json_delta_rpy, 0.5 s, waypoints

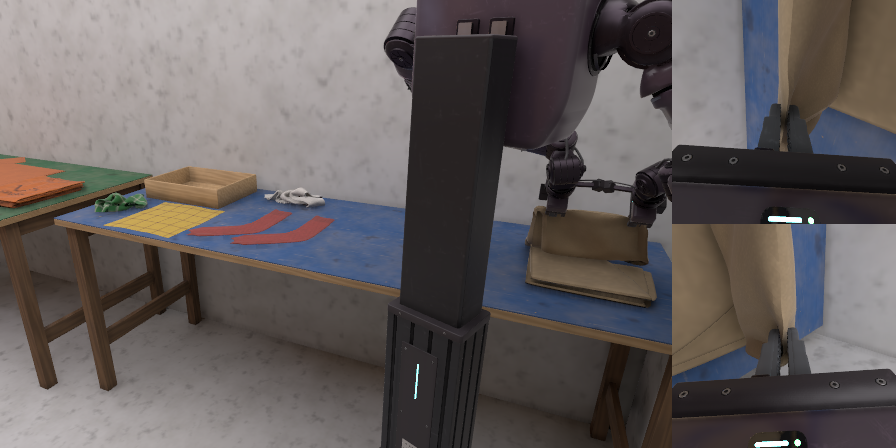R 555 -175 172, 67 24 -71, 67 23 71, 7. L 491 5 172, 67 24 -71, -67 -24 -71, 7. Base. Camera -808 -384 576, 68 64 -35, 69 -73 0

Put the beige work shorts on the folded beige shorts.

{"right": {"position": {"x": -92.6, "y": -28.3, "z": -84.6}, "rotation": {"roll": 0.9, "pitch": -2.5, "yaw": 0.1}, "grip": 0.05}, "left": {"position": {"x": -93.2, "y": -28.0, "z": -84.0}, "rotation": {"roll": 0.5, "pitch": -2.3, "yaw": -0.1}, "grip": 0.04}, "base": {"forward": -0.1, "left": -0.1, "turn_left": 0.0}}
